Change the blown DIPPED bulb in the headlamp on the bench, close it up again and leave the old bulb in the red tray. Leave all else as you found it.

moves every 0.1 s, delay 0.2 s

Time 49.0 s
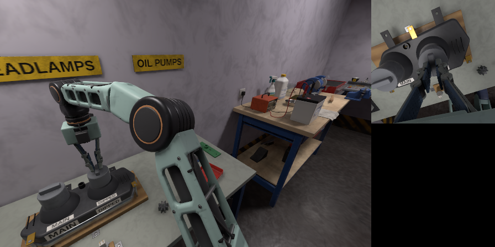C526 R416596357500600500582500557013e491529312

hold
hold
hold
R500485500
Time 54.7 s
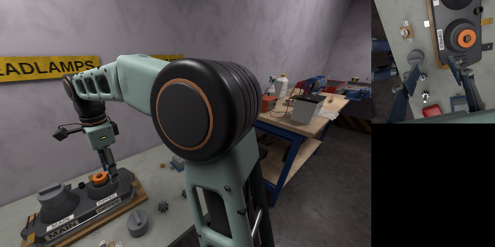C526 R436589344500600500439501579066e505514291

R469503519501551500500
R478504514501541500500
R488505508501526501500
R495504503501518501500
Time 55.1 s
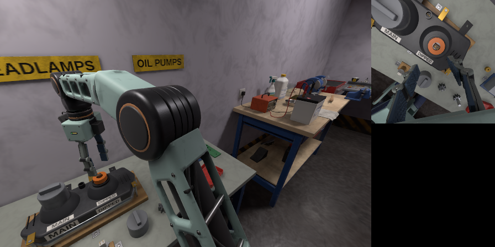C526 R421590354501600500511500599066e490523301

R496504503500517501500
R494505503500516500500
R495507503500515500500e483504488
R498510501500515500500e476503476
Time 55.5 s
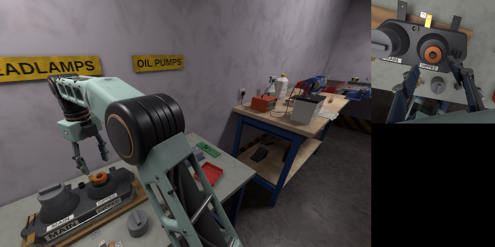C526 R417592356500600500544500590066e486525302

R499510499500513501500e476504473
R501506501501509500500e485503483
Re495501494
hold
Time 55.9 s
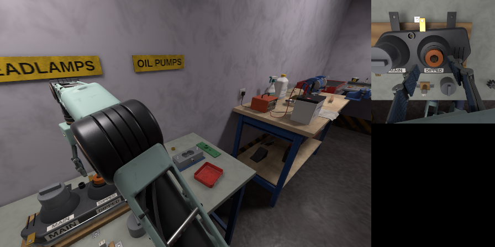C526 R416596357500600499563501578066e477527295

hold
R500510501
R501518502
R500520501
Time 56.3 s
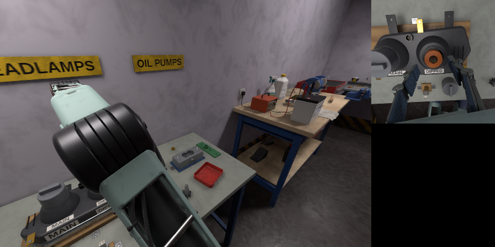C526 R416596357500600500565500576066e476528293

R500516500
R500512500
R500509501
R500505500
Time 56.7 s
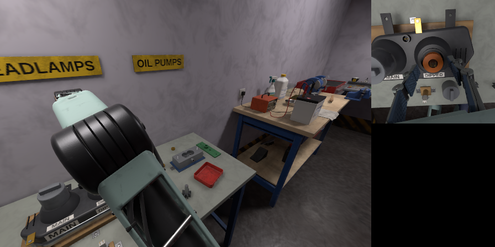C526 R416603357500600500565500576066e475528293

hold
hold
R501499500500500500460
R500500500500500500460
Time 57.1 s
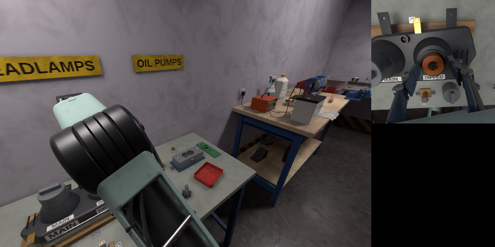C526 R416606357500600500565500576066e475528293

R500500500500500500460
R500500500500500500460
R501500501500500500490
R500500501500500500490
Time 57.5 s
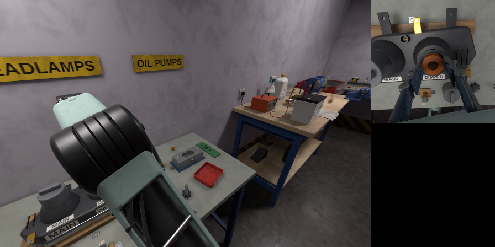C526 R416606357500600500565500576046e475528293

R500500501500500500490
hold
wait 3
R500500501500492500500
R500500501500482500500
